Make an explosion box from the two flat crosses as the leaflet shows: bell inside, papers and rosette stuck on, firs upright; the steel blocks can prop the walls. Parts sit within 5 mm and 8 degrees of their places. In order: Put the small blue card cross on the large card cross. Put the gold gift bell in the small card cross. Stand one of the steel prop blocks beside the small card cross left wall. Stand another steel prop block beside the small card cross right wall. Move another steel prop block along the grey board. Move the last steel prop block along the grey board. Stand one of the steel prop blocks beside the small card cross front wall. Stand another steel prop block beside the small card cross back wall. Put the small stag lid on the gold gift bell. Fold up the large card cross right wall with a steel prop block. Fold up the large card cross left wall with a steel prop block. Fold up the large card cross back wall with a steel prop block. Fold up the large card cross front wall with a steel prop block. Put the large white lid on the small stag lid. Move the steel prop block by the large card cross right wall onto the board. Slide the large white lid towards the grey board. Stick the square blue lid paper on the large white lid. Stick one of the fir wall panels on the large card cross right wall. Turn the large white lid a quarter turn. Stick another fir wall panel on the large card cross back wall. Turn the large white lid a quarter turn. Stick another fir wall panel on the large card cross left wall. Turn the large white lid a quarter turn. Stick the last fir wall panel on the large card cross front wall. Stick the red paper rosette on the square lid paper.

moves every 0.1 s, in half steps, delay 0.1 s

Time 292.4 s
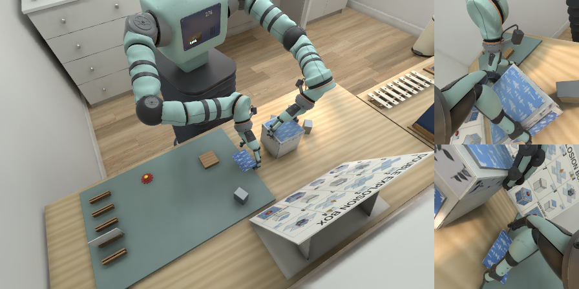C553 R517678368489599491550498413081t512484600i517593603m503596602e441615372 L548661385499600500588500548081t512523596i517399597m503400599e567620466

R498514501
R500510502
hold
R500500502
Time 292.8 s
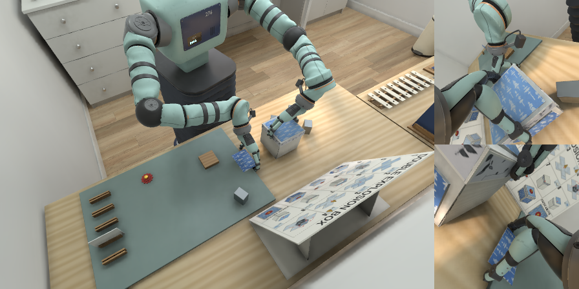C553 R517682368491599493550498413081t512484600i517593603m503596601e439618373 L548661385499600500588500548081t512523596i517399597m503400599e567620466

Rt501503502i500496502m500498502
Rt500508504i500492503m500493504
Rt500512504m500489503
Rt500507503m500489502
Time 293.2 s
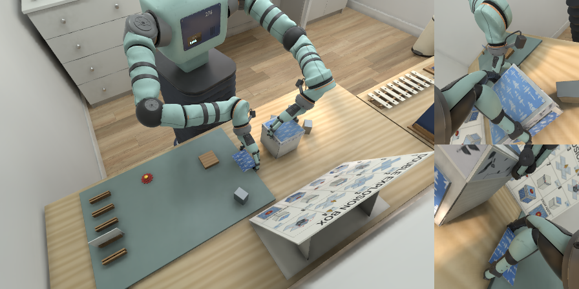C553 R517682368491599492550498413081t513487602i517588605m503593604e439618373 L548661385499600500588500548081t512523596i517399597m503400599e567620466

Rt501500500i501500500m500496501
Rm500499500
Rt500503501i500497501m500498501
R498498501t500505501
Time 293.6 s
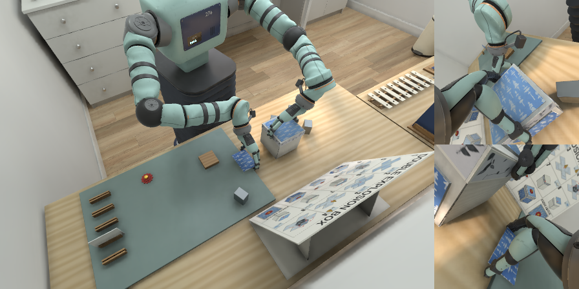C553 R517682368491599492550498413081t513488603i518588605m504586605e439618373 L548661385499600500588500548081t512523596i517399597m503400599e567620466

Rt499506502i499496501
Rt500508502i500495501m500495500
Ri500494501
Rt500507502m499494500
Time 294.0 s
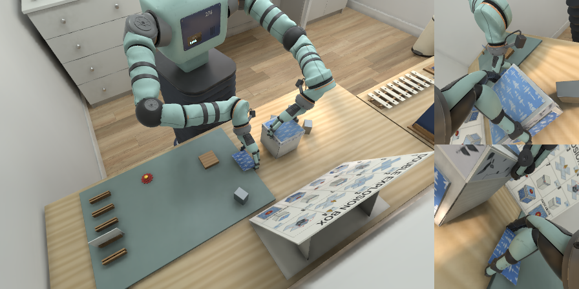C553 R517682368491599492550498413081t512490603i518587605m504586605e439618373 L548661385499600500588500548081t512523596i517399597m503400599e567620466

Rt500506502m499496500
hold
hold
R500492502
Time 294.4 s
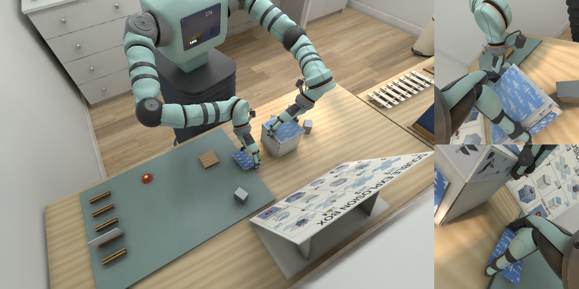C553 R517682368491599492550498413081t512490603i518586605m504584605e439618373 L548661385499600500588500548081t512523596i517399597m503400599e567620466

R498484501
R498480501
R498482501500500498500i500496501m500497500e499486496
R494482499507500487500t500503501i500497501m500499501
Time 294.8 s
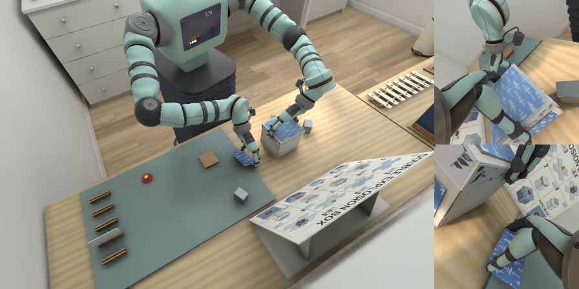C553 R517679368491599493550498413074t513495605i518582606m503582605e439617373 L548661385499600500588500548081t512523596i517399597m503400599e567620466

R492482498514500476500i500498500
R490482498517500469500t500502500m500501500
R489482495518500467500t500498499i500503499m500502499
R487482495518500467500t500498499
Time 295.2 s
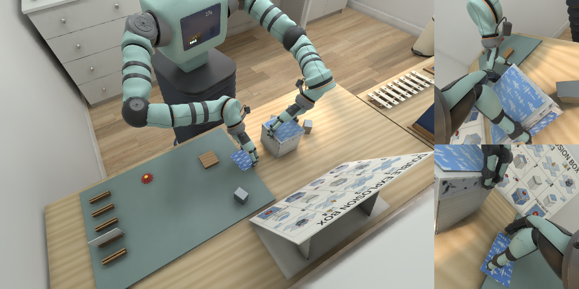C553 R516676368509600503549498413070t513498605i518580606m504581606e430615371 L548661385499600500588500548081t512523596i517399597m503400599e567620466

R489482495518500467500m500502500
R491482496517500471500
R491484496514500476500
R494490499508500485500
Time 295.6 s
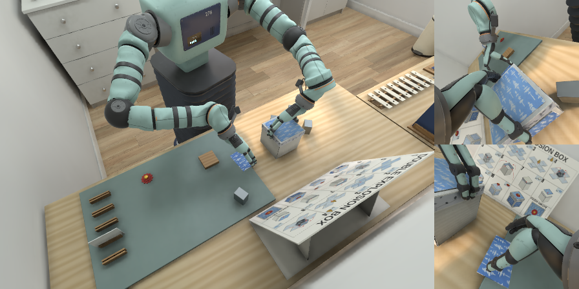C553 R514672367531594515549498413075t513496605i518583605m503583605e418615371 L548661385499600500588500548081t512523596i517399597m503400599e567620466

hold
hold
R503502507493498511500t500497500i500503500m500503500
R506506512487496522500t500492498i500508498m500508499e541492493
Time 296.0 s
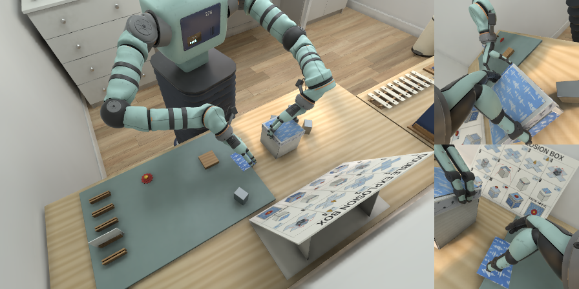C553 R514672367534592516549497413075t513495605i518583605m503584605e414615372 L548661385499600500588500548081t512523596i517399597m503400599e567620466

R507506514482496527500t500489496i500511496m500512497
R507508514479494530500t500490496i500509496
R507508514479494530500t500494497
R507508514481494530500m500502499
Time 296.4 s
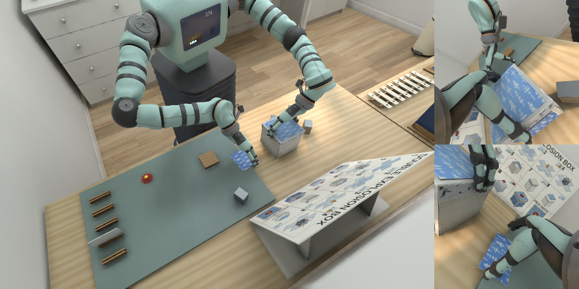C553 R515675369514599504553496415081t513485601i518594602m503595603e423614370 L548661385499600500588500548081t512523596i517399597m503400599e567620466

R505506513481494528500
R505504513482496523500
R504502509489498514500
hold
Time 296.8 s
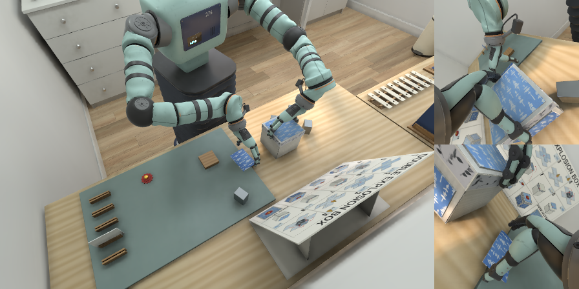C553 R516677371496600491557495418081t513483600i518595601m503596602e434615371 L548661385499600500588500548081t512523596i517399597m503400599e567620466

hold
hold
R498504501
R498512501
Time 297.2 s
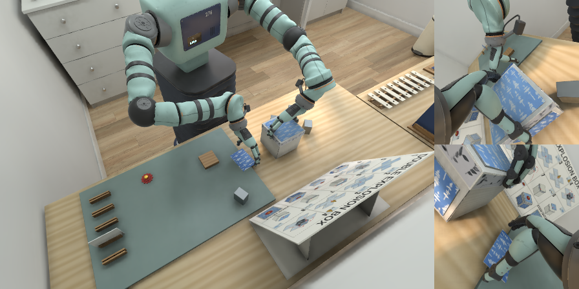C553 R515677371494599490557495418081t513483600i518595601m503596602e435615371 L548661385500600500588500548081t512523596i517399597m503400599e567620466

R498514500500502498500
R498512500
R500510502
R500508502
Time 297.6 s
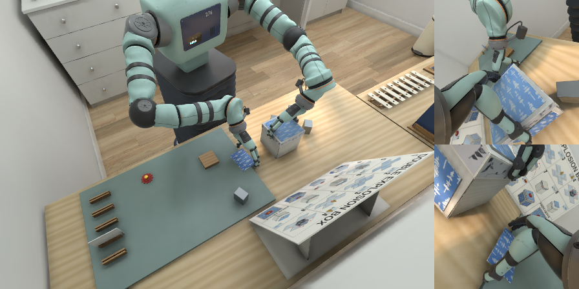C553 R515680370495599491556495417081t513483600i518595601m503596602e435617372 L548661385499600500588500548081t512523596i517399597m503400599e567620466

hold
R497506503t501507504i500493504m500494503
R497506503498500500500t501512505i500488504m500488503
Rt502505502i500496502m500498501
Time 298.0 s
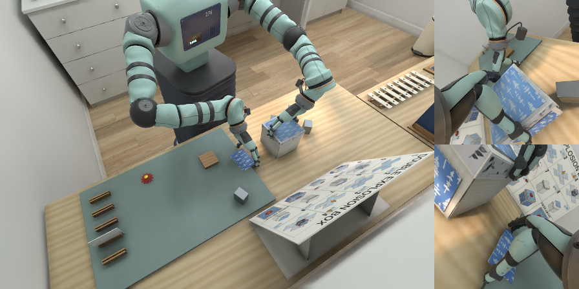C553 R516681370494600492556497417081t511483601i518592603m503593604e435617372 L548661385499600500588500548081t512523596i517399597m503400599e567620466

Rt502509503i500497501m500499500
Rt502511504i500497502m500499501
hold
hold
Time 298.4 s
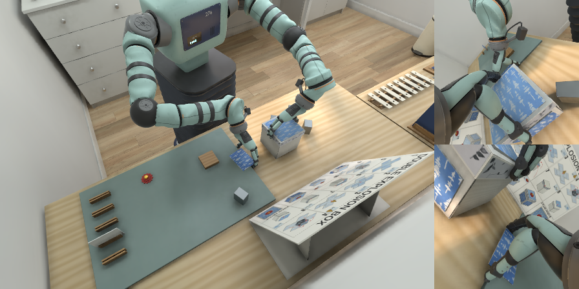C553 R515681371494599492556497417081t511485601i518586605m504589605e436617372 L548661385499600500588500548081t512523596i517399597m503400599e567620466

hold
hold
hold
Lt501499500
hold
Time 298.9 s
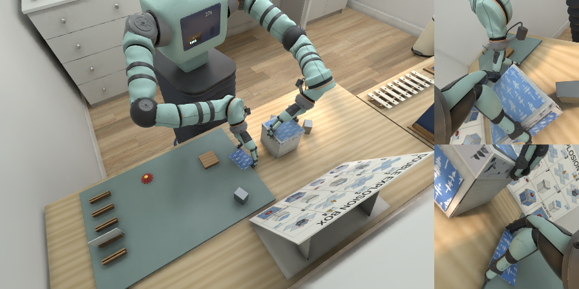C553 R515681371494599492556497417081t511486602i518584606m504587606e436617372 L548661385499600500588500548081t513523596i517399597m503400599e567620466

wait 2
R498500501
R498496501
Rt502506502i500503499m500502499
R500498500t501499500i500507497m500506498e504496501
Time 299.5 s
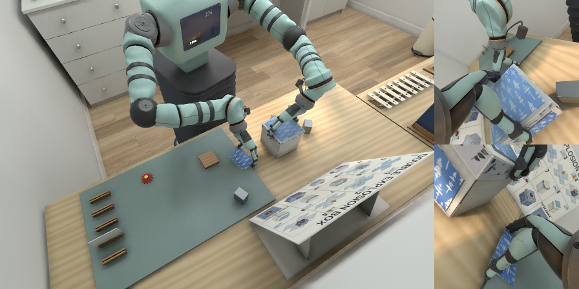C553 R515680371494599492556496417081t512489603i518585606m504587606e435617372 L548661385499600500588500548081t513523596i518399597m503400599e567620466

Rt500494497i500509496m500508497
Rt500493496i500508496m500507497
hold
Ri500502499
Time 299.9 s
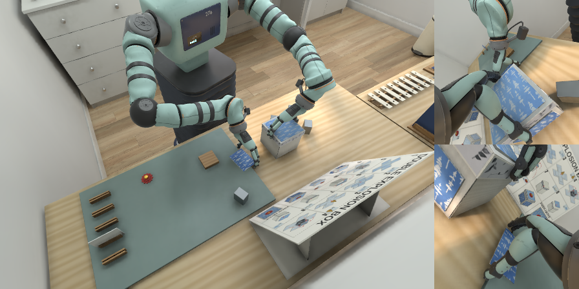C553 R515681371495599491556495417081t513485601i518594601m503595603e436617372 L548661385499600500588500548081t513523596i518399597m503400599e567620466

Rt500499500
hold
Lt499500500m501501500
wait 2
R500494502
R500484502
R498476501t500504502i500496502m500497502
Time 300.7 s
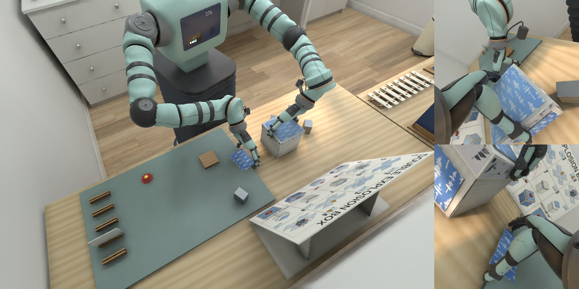C553 R515680371495599491556495417081t513483600i518595601m503596602e436617372 L548661385499600500588500548081t513523596i518399597m504400598e567620466

R492474498500502500500t500510504i500491504m500491503
R487476495502504499500t500513504i500487504m500488503
R483484492502504499500t500512503i500489503m500488502
R480492489502506499500t500508501i500492501m500490501
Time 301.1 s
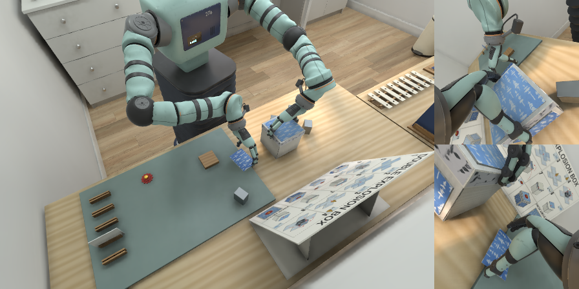C553 R514676370495600491555495417081t513491603i518588604m504589605e433614371 L548661385499600500588500548081t513523596i518399597m504400598e567620466

R478496487504508499500t500503500i500491500m500488500
R478498489505506497500i500489500m500489500
R478496489503506497500t500502500i500496500m500495500
R478496489502506499500t500505500i500496500m500496500
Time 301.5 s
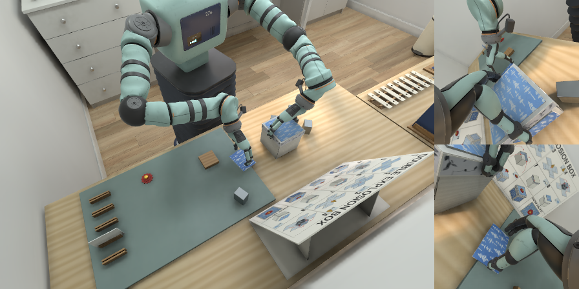C553 R509675367496600495551497414064t513498604i518575605m504575605e429613370 L548661385499600500588500548081t513523596i518399597m504400598e567620466

R478496487502506499500t500505500i500498500
R478496489503506497500t500505500
R478496489503506497500t500505500
R480496489502506499500t500501500
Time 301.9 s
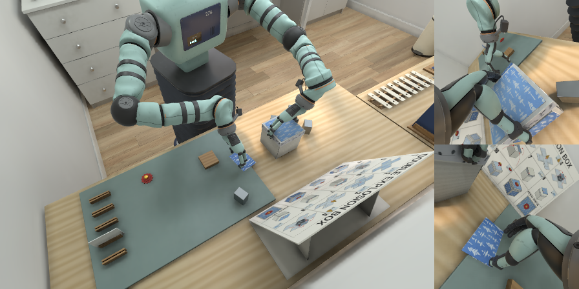C553 R505675364498600497547498412055t513503604i518571605m504571605e423612370 L548661385499600500588500548081t513523596i518399597m504400598e567620466

R478496489504508499500t500505500i500496500m500498500
R480496489504506499500t500502500i500499500m499500500
R485500492502504499500t500504500i500498500m500499500e490492498
R491504496500504498500t500501500i500502500m500501500
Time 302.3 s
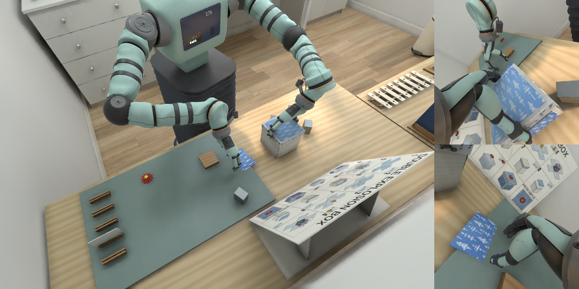C553 R500675361500600500543500410050t513507605i518569605m503570605e419611370 L548661385499600500588500548081t513523596i518399597m504400598e567620466

R494504499
R498506501 Li500503502m499500500
R500504502
hold
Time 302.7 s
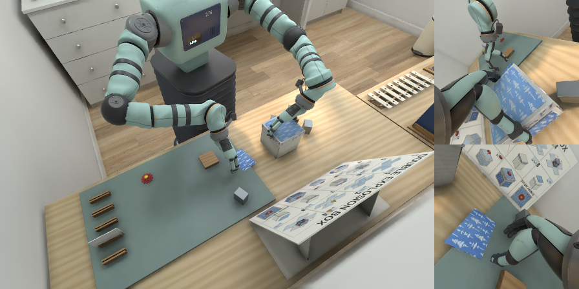C553 R499676360501600500541500409050t513508605i518571605m503571605e418610370 L548661385499600500588500548081t513523596i518399597m504400598e567620466

hold
R501502502
R505508505
R507510506
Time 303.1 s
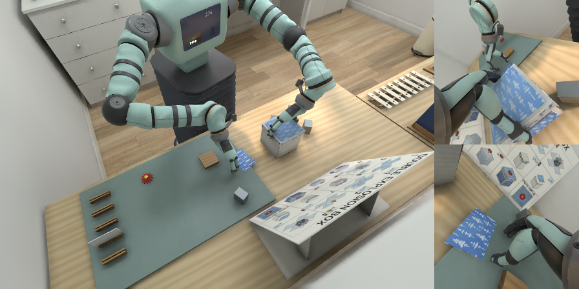C553 R499677361501600500541500409050t513508605i518571605m503571605e418611370 L548661385499600500588500548081t513523596i518399597m503399598e567620466

R507508506
R508504508
R510500511
R514500511
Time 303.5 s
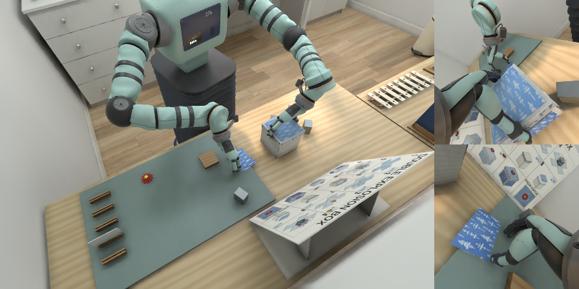C553 R501679361500600500541500409050t513508605i518571605m503571605e420613370 L548661385499600500588500548081t513523596i518399597m503399598e567620466

R516500510
R514498509
R512498509t501497500i500503500m501503500
R506490508t500491500i500509500m501510500
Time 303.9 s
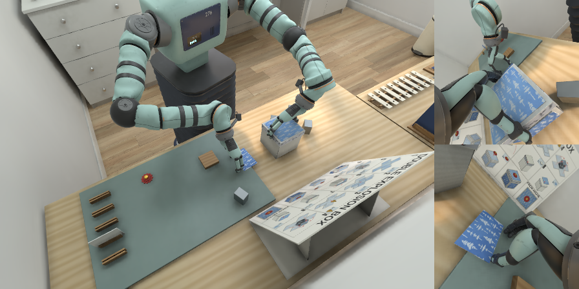C553 R504679363500600500541500409050t512508604i518571605m503571605e423614370 L548661385499600500588500548081t513523596i518399597m503399598e567620466

R503482505t500486500i500514500m501517500
R507478506t500483498i500516498m500518499
R514478511t500483495i500516495m500517496
R517484514498498501500m500510497
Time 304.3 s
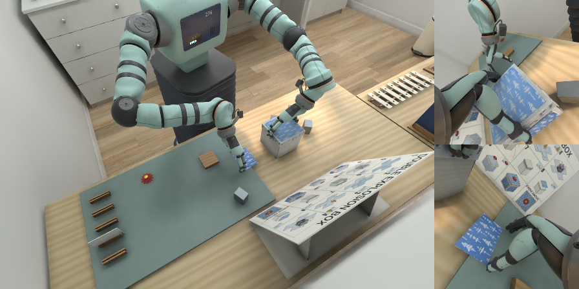C553 R505676364501600500541500409081t513493604i518587605m504588605e424613370 L548661385499600500588500548081t513523596i518399597m503399598e567620466

R520490513497496503500
R522496513495494503500
R520500513495494505500
R520502513495494505500
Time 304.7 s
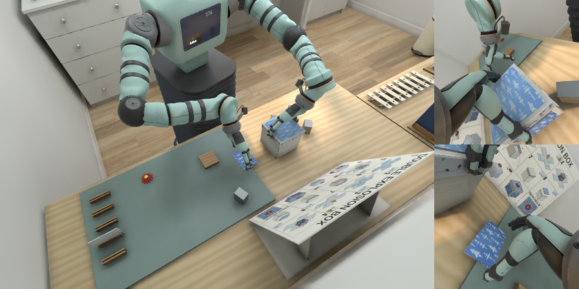C553 R510675366498600497544498410081t512484600i518595601m504596602e429613370 L548661385499600500588500548081t513523596i518399597m503399598e567620466

R519502515495494503500
R519500515495494503500
R518500512495494503500
R518500512495496503500e528500504
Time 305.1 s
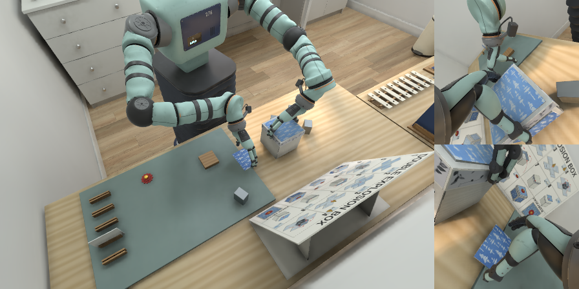C553 R514676369495600494548497412081t513484600i518595601m504596602e434615371 L548661385499600500588500548081t513523596i518399597m503399598e567620466

R516500512495496503500
hold
hold
hold
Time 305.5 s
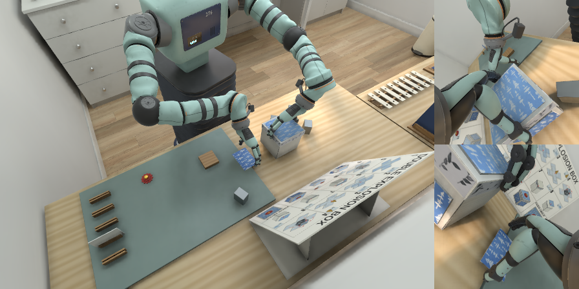C553 R517676370494599491550496414081t513484600i518595601m504596602e438615372 L548661385499600500588500548081t513523596i518399597m503399598e567620466

R500502502500498500500
R500506502500496500500
R499506504500496500500
R499506504498496500500
R500502502498496500500
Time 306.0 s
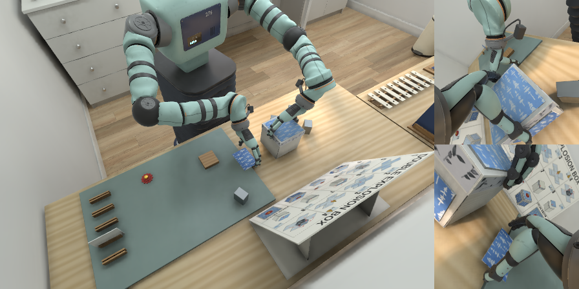C553 R517678370494599491552496415081t513484600i518595601m504596602e438616372 L548661385499600500588500548081t513523596i518399597m503399598e567620466

hold
hold
hold
hold
R498504501502502500500
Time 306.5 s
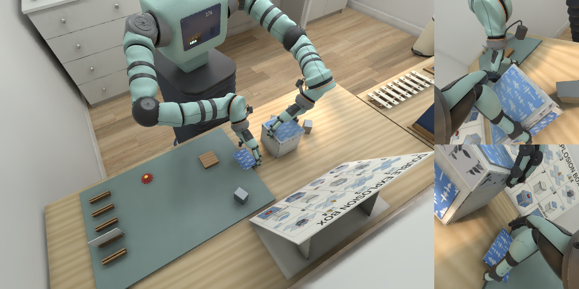C553 R517679370494599490554495416081t513484600i518595601m504596602e438616372 L548661385499600500588500548081t513523596i518399597m503399598e567620466

R496510501
R497512503
R499510504
R500504502
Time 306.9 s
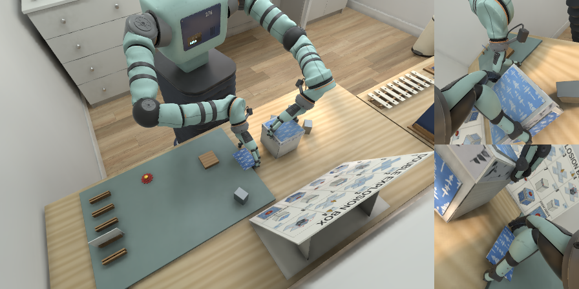C553 R516681370494599491553496415081t513484600i518595601m504596602e437617372 L548661385499600500588500548081t513523596i518399597m503399598e567620466

Lm501501500
hold
Rt500502502i500497502m500497502
Rt500507504i500492504m500491503
Rt500511504i500488504m500488502
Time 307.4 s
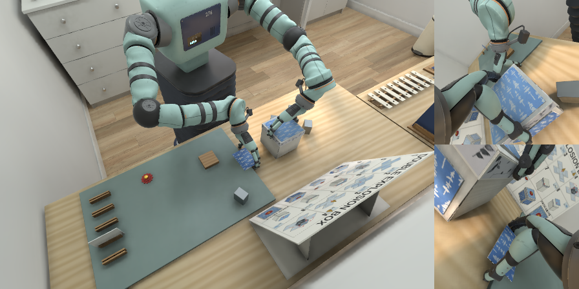C553 R516682370494599491553496415081t512484601i518594602m504594603e437618373 L548661385499600500588500548081t513523596i518399597m504400598e567620466

Rt500505502i500496502m500498501
Rt500505502i500497501m500500501
Rt500506502i500497501m500499501
hold
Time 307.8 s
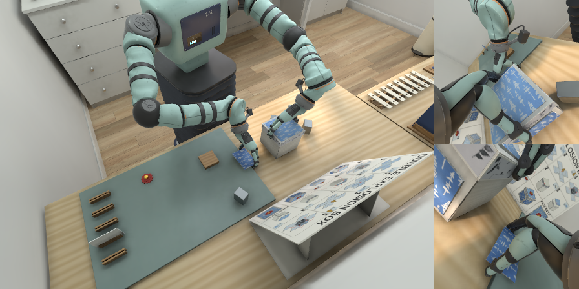C553 R516682370494599491553496415081t512490603i518588605m504589605e438618373 L548661385499600500588500548081t513523596i518399597m504400598e567620466

Rt501506502m500497500
hold
Ri500497501
Rt500506502
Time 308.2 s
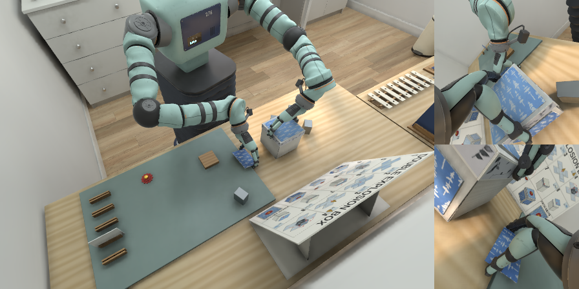C553 R516682370494599491553496415081t512491604i518587605m504587605e438618372 L548661385499600500588500548081t513523596i518399597m504400598e567620466

hold
hold
R500496502t500503501i500498501m500499500
R500494502t501500500i500501500m500499500
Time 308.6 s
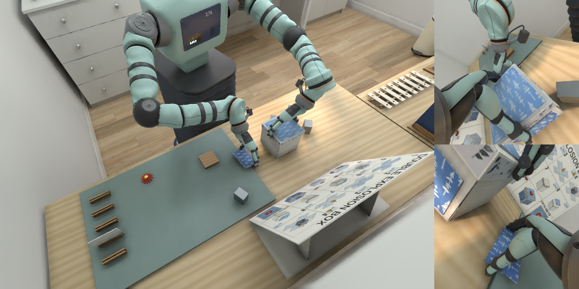C553 R516682370494599491553496415081t512491604i518587605m504587605e438618373 L548661385499600500588500548081t513523596i518399597m504400598e567620466

R500494502t500499500m500501500
Rt500498499i500501499m500502500
Rt500498499i500502499m500503500
Rt500497499i500503499m500503499
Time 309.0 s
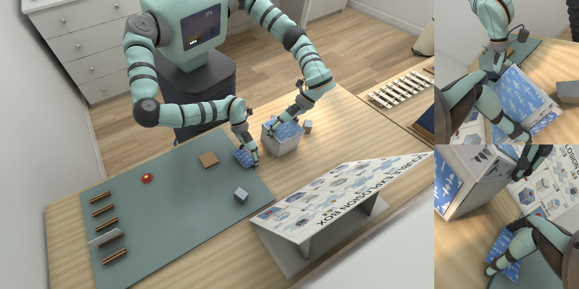C553 R516681370494599491553496415081t513489603i518587605m504589605e437617372 L548661385499600500588500548081t513523596i518399597m504400598e567620466

R500496502t500493497i500510495m500507497
Rt500494497i500509495
Rt500496498i500506497
Rt500499499i500504497
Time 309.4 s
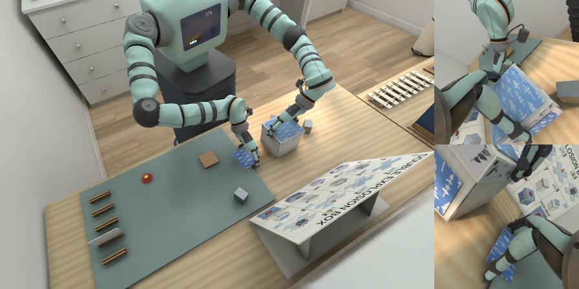C553 R516681370494599491553496415081t512482600i518592603m504595603e437617372 L548661385499600500588500548081t513523596i518399597m504400598e567620466

hold
hold
Rt500501500
hold
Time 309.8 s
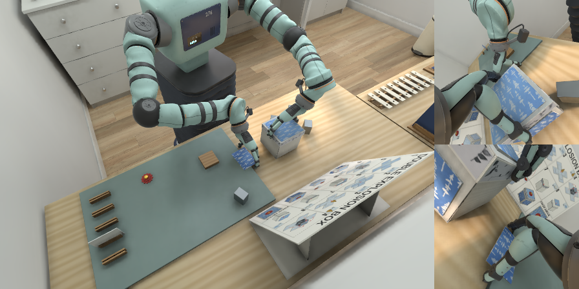C553 R516681370494599491553496415081t513483600i517593603m504596602e437617372 L548661385499600500588500548081t513523596i518399597m504400598e567620466

hold
R498496501502500499500
R498496501505500495500
R498496501506498493500
R498496500508498494500
R498498500508498494500
